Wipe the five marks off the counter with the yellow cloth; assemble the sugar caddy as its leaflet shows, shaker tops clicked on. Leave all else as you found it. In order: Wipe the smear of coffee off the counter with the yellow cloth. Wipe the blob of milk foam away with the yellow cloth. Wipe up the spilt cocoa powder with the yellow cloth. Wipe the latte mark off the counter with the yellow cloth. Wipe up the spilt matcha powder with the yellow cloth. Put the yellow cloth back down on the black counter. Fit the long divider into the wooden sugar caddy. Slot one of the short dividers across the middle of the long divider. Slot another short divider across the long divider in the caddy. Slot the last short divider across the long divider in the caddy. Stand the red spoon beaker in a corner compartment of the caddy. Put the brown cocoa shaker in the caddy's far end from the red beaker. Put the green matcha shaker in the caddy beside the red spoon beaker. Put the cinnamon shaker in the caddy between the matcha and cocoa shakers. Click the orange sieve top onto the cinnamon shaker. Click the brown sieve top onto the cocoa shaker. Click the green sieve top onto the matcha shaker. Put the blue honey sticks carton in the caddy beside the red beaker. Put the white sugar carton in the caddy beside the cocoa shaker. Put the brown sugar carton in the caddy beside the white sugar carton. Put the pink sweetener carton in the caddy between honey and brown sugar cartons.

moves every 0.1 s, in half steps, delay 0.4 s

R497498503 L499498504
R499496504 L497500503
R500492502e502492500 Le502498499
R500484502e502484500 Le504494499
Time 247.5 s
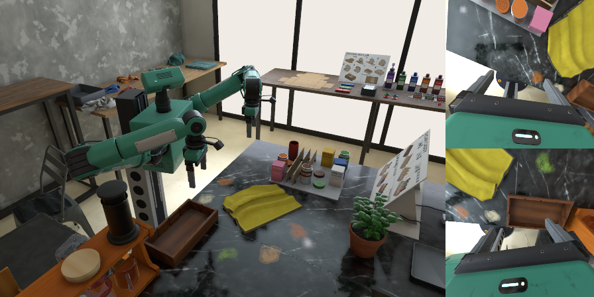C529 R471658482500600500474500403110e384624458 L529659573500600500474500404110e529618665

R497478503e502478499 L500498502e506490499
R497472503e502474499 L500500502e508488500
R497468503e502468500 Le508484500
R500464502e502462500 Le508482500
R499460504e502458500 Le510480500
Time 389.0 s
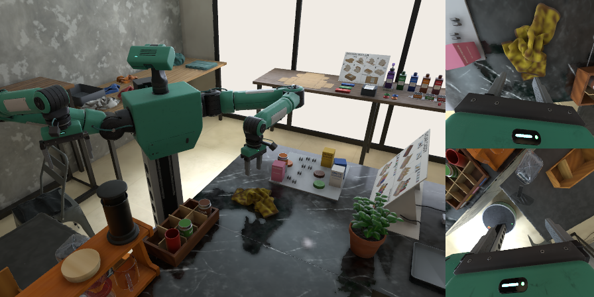C529 R371628465500600500413500450110e293595510 L529686530500600499427499432059e580628604

L576500584500484500500
L576500584500484500500
L576500584500484500500
L568500576500486498500
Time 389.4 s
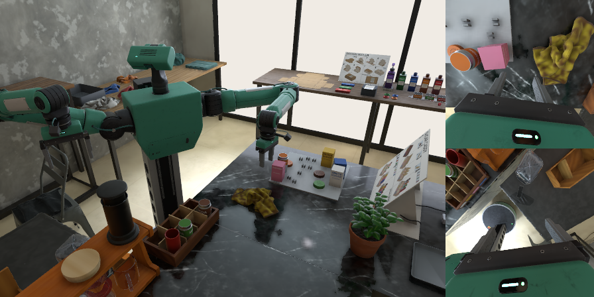C529 R371628465500600500413500450110e293595510 L545686547500600500436500423059e580632631

L555500561500488498500
L534500537
L515500516500496500500
hold
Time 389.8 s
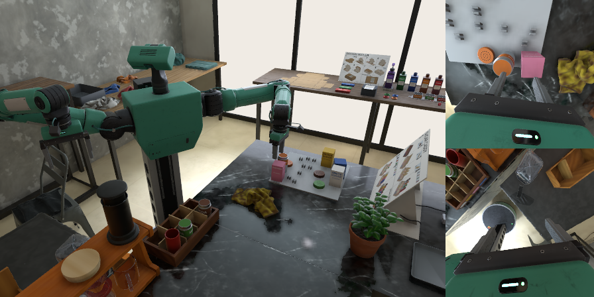C529 R371628465500600500413500450110e293595510 L561686565500600499445499416059e573636654

hold
hold
hold
hold
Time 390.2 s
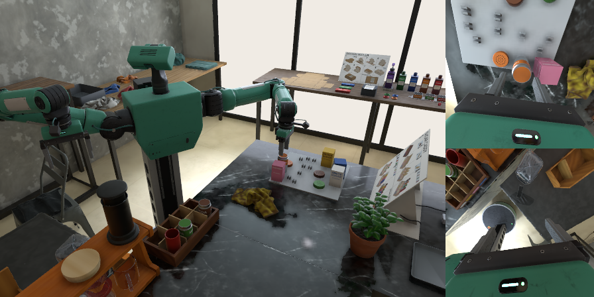C529 R371628465500600500413500450110e293594510 L567687571500600499449499414059e568638664

L496498499
hold
hold
hold
L498520500
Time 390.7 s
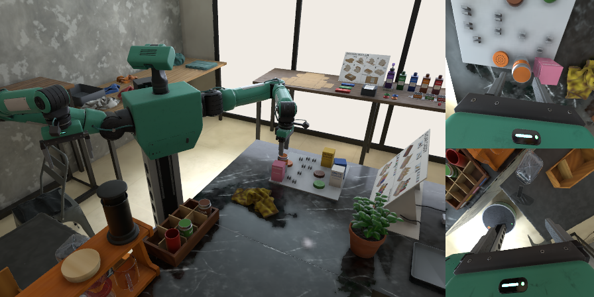C529 R371628465500600500413500450110e293594510 L567687571500600500449500414059e568638664

L497540497502500500500
L497546497
L498538500
L498522501
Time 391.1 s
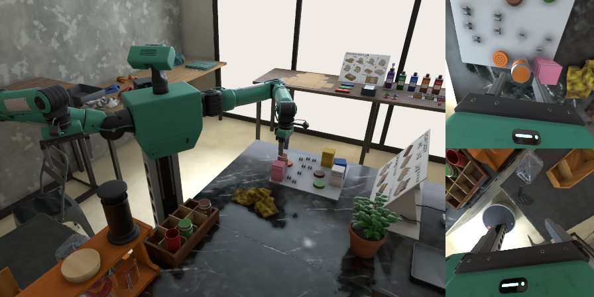C529 R371628465500600500413500450110e293594510 L567687571500600499449500414059e568637664

L498508501
hold
L500498502500500498485
hold
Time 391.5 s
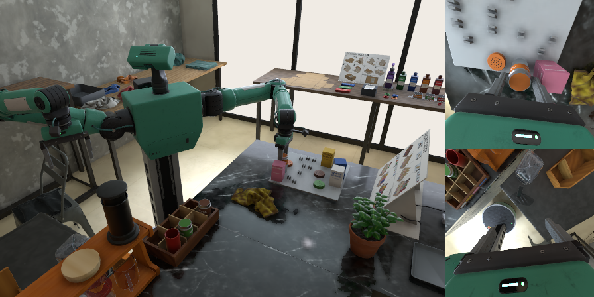C529 R371628465500600500413500450110e293594510 L566696570500600501449500414059e569638662

hold
hold
hold
L498498500498500500494
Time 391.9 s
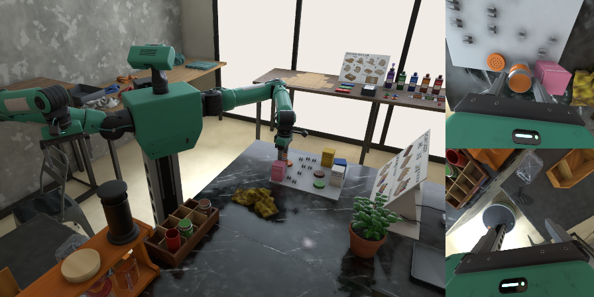C529 R371628465500600500413500450110e293594510 L566696570500600501449501414049e569638662

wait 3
L500472502
L497442503
L497410503
L494396501500502500500
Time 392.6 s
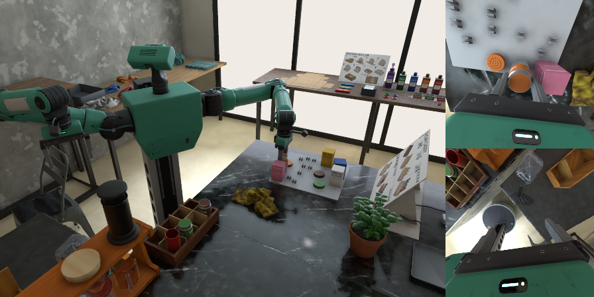C529 R371628465500600500413500450110e293594510 L566696570501600500449501414049e569638662

L481400485500504500500
L465418467502508500500
Re502498499 L444450443502514500500e533474424
L429480427500518500500
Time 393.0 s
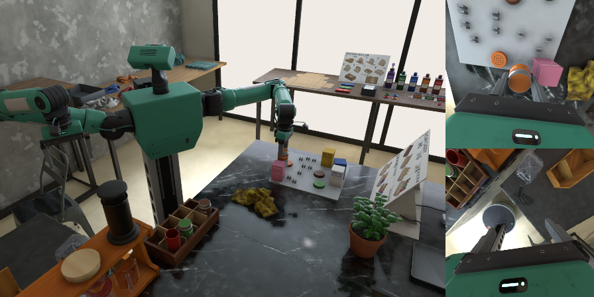C529 R371628465500600500413500450110e293594510 L566686570501600500449500414049e569637663

L420494423500518500500
L416500422500518500500
L418500422498518500500
L420498423498518500500e514472384
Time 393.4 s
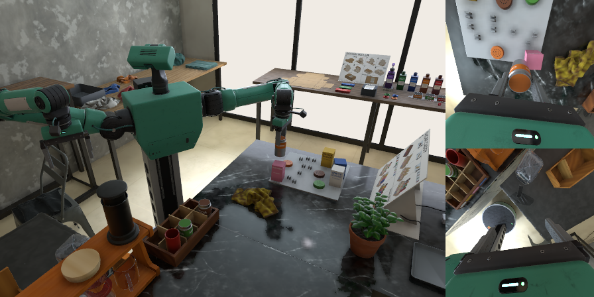C529 R371628465500600500413500450110e293594510 L560670563500600501444500417049e574634652

L422498423500518502500e506472382
L420498423500518502500e499474378
L420500423500518500500e491478376
L420498423498518500500e483482376
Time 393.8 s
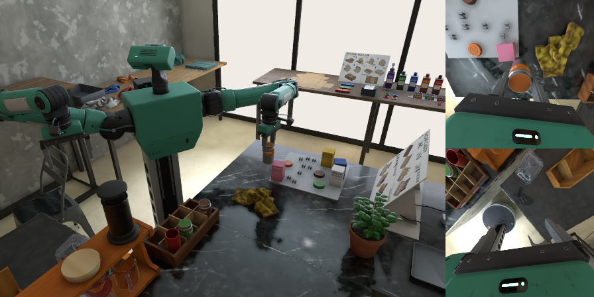C529 R371628465500600500413500450110e293594510 L543669547501600501434501425049e580628630

L420498423498518500500e476480381
L420496423498518500500
L420498423500518500500
L420498423500518502500
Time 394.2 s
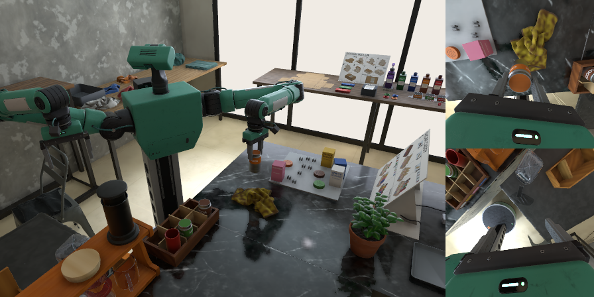C529 R371628465500600500413500450110e293595510 L527669530501600501425501434049e580623605

L422498423500518502500
L422498423498518500500e444490400
L422498425498518500500e439490405
L422498425498520500500e436494410
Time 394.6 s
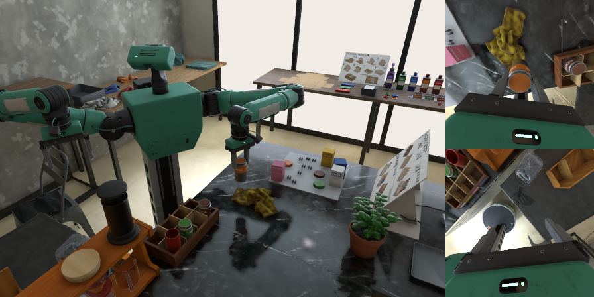C529 R371628465500600500413500450110e293595510 L510669513501600501417501445049e573619580

L422498423498520501500e429498413
L424498424498518501500
L424498424498518500500
L427498427500518500500
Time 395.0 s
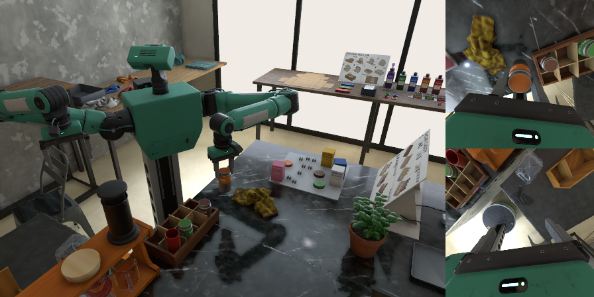C529 R371628464500600500413500450110e293595510 L494669497501600501410501456049e562617559

L439496440500514500500
L455496456498510501500
L479496478
L495498495
